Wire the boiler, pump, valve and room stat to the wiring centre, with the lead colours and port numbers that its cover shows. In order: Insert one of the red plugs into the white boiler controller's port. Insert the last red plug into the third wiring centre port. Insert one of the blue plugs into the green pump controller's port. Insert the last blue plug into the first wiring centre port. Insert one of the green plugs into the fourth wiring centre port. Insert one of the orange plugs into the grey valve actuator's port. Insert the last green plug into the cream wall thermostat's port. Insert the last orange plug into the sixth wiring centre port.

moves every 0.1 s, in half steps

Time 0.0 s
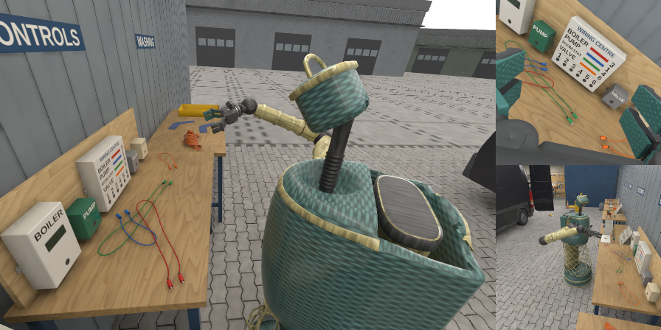C528 R454585519412532465456477587112e616611552

R499500498
B500500498
B500500492
B500500483
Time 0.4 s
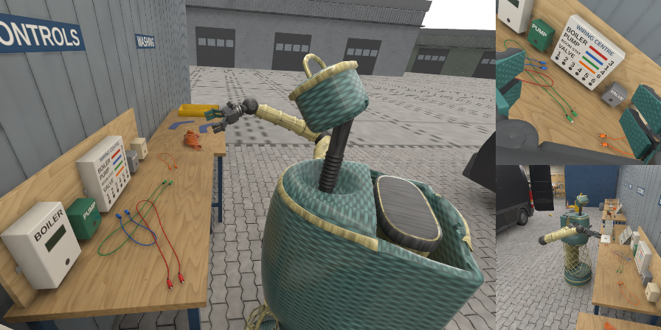C528 R455585520412533466457477588112e617611552

B500500474
R504498500 B500500466
B500500459
R502498499 B500500452
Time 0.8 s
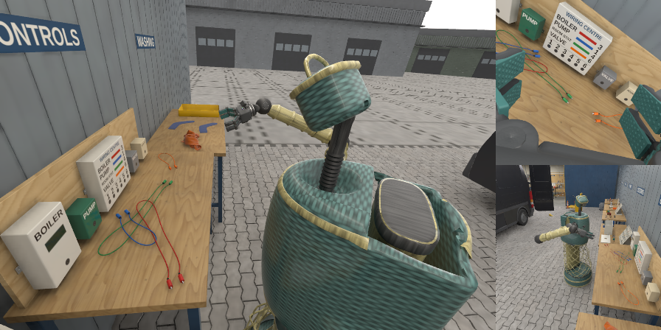C528 R474585533408532476468477592112e635612546

B500500445
R502498499 B500500439
B500500433
B500500429
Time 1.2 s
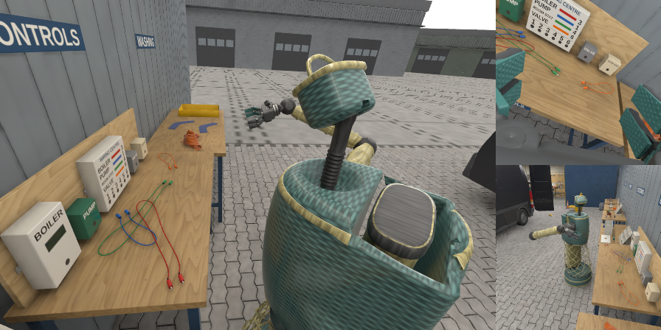C528 R503585547406532491483477596112e666612531

R501498497 B500500425
B500500422
B500500420
B500500419
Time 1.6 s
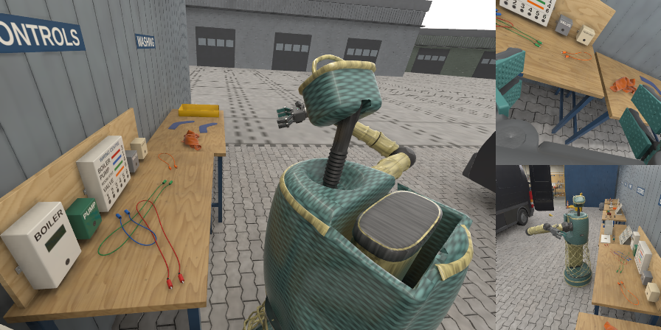C528 R552585558407532517509477597112e701612504

B500500418
B500500418
B500500420
B500500423
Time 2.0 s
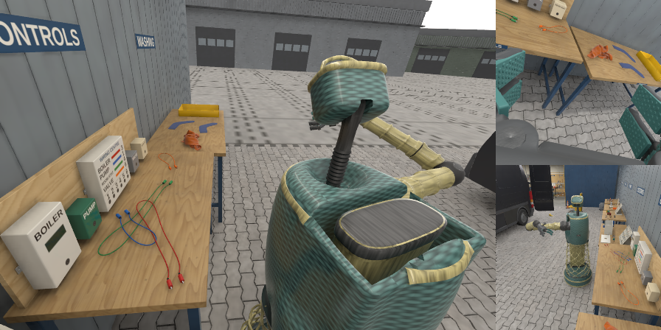C528 R598585557414532539533477592112e730612467

B500500426
B500500429
B500500434
B500500440
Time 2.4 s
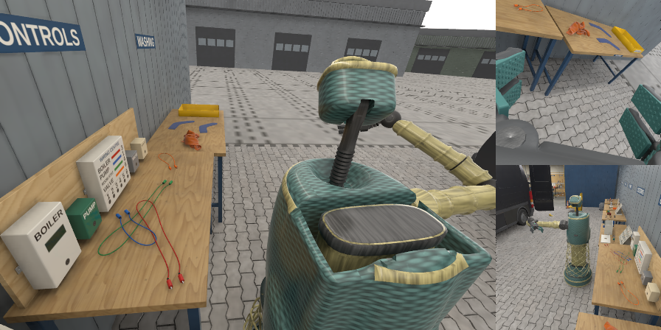C528 R637585546424532556551477583112e747612430

R496500500 B500500447
B500500453
B500500460
B500500468
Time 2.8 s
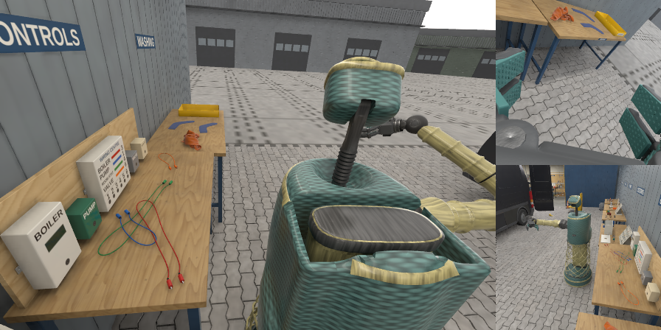C528 R660585536432532566562477575112e754612403

R497500502 B500500477
R495500503 B500500485
B500500493
R496498500 B503500498
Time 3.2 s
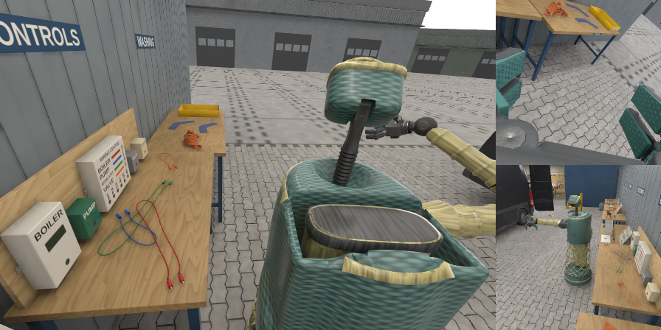C528 R666585532435532569565477572112e755611394

B510500500
B519500501
B527500501
B535500501
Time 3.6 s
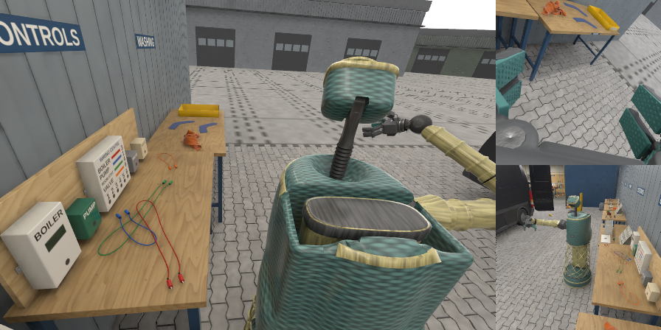C528 R665585540435532569565477572112e755611402

B543500501
B550500501
B555500500
B560500500
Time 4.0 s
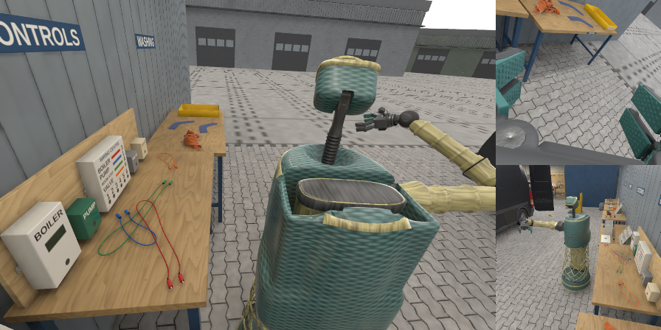C528 R665585565435532569565477572112e755611423

B564500501
B567500501
B569500501
R498500501 B570500501
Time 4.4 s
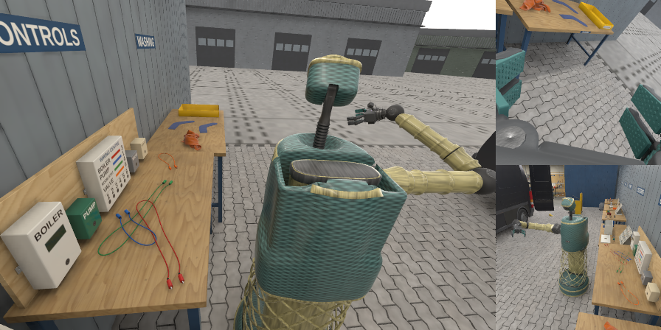C528 R665585595435532568565477573112e756611453

B570500501
B568500501
B565500501
B561500500
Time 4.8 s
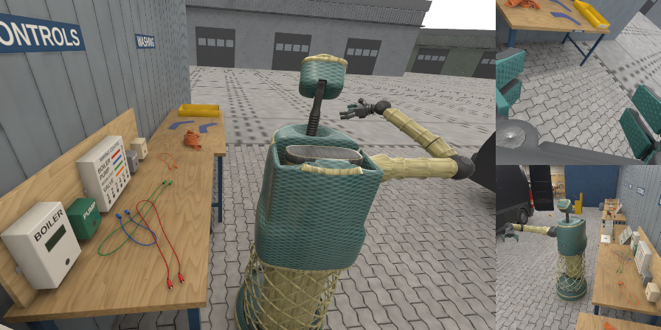C528 R665585624435532568565477573112e756611483

B556500500
B551500501
B545500501
B537500500
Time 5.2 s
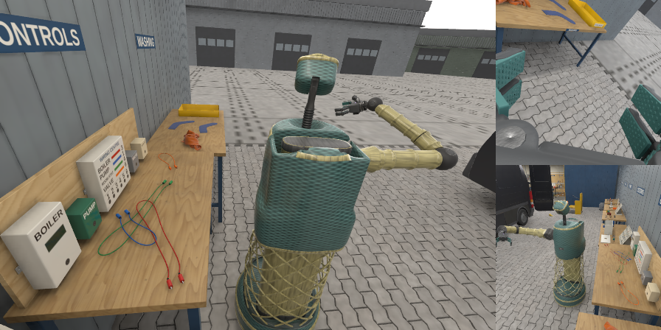C528 R665585646434533568565477573112e756611506

B529500500
B521500501
B512500500
B504500501
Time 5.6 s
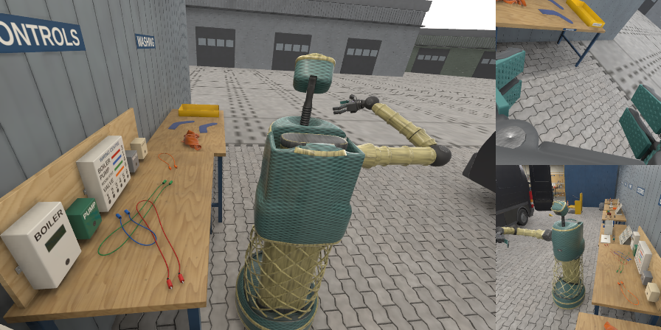C528 R665585654434533568564477573112e756611516

B501500504
B500500510
B500500517
B500500524
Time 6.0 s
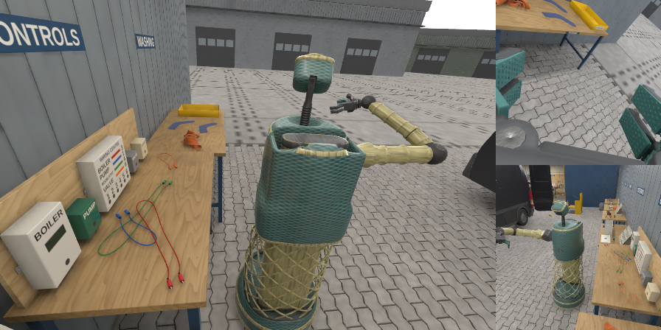C528 R658585657432532566562477575112e755611522

R496500500 B500500530
B500500536
B501500542
B501500548
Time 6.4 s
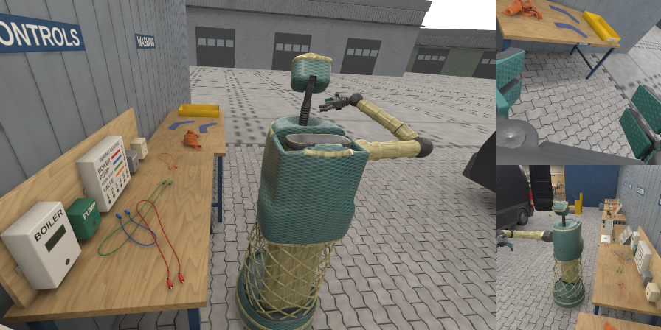C528 R638585667425532557552477582112e750611542

B501500553
R497498499 B501500558
B502500562
R496500500 B502500567
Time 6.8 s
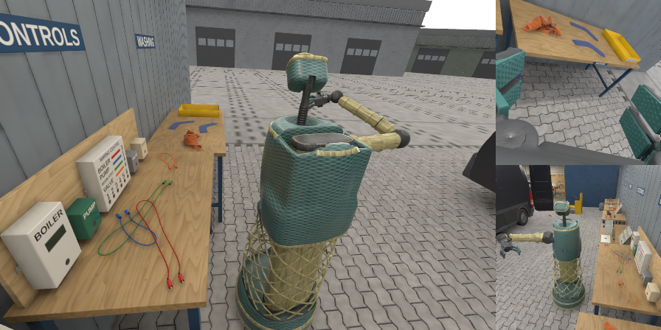C528 R605585677415532543537477590112e739611573

R496500500 B502500571
B501500574
B501500577
B502500579
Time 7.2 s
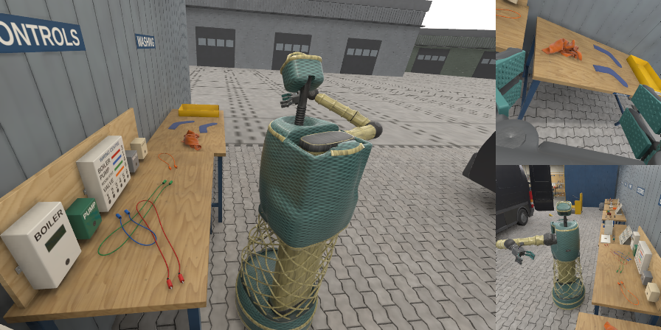C528 R567585681409532525518477596112e716610610

B502500581
B502500583
R498498497 B502500584
B502500584
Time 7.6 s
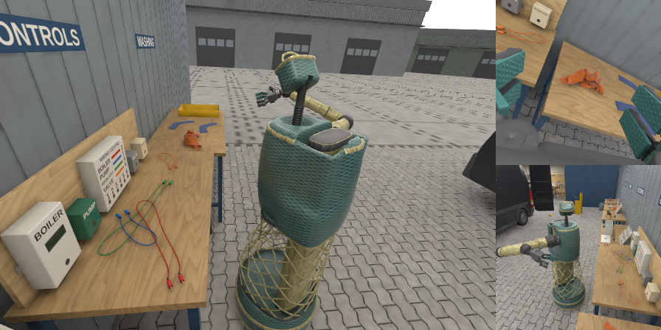C528 R514585673405532498490477597112e682610643

B502500583
B502500583
B502500582
B502500580
